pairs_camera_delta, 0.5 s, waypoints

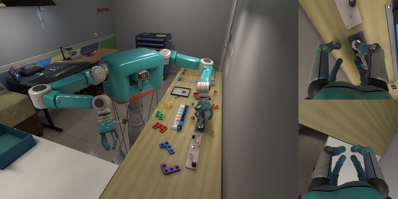R -181 222 754, 19 98 9, -64 19 -75, 22, tips 0 -18 123, 17 0 123, 0 17 123, -18 0 123. L 357 126 1038, 13 93 33, -99 11 9, 49, tips 0 32 123, 31 0 123, 0 -31 123, -31 0 123. Base. Camera 745, -2 -85 -52

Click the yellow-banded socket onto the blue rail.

R: position x=+0 y=+0 z=+0 grip=+1 thumb thumb_x=+0 thumb_y=+0 thumb_z=+0 index index_x=+0 index_y=+0 index_z=+0 middle middle_x=+0 middle_y=+0 middle_z=+0 ring ring_x=+0 ring_y=+0 ring_z=+0 | L: position x=+52 y=+38 z=-25 rotation rx=+12.3 ry=+5.1 rz=+9.1 grip=-1 thumb thumb_x=+0 thumb_y=+0 thumb_z=+0 index index_x=+0 index_y=+0 index_z=+0 middle middle_x=+0 middle_y=-1 middle_z=+0 ring ring_x=+0 ring_y=+0 ring_z=+0 | base forward=+0 left=+0 turn_left=+0.0
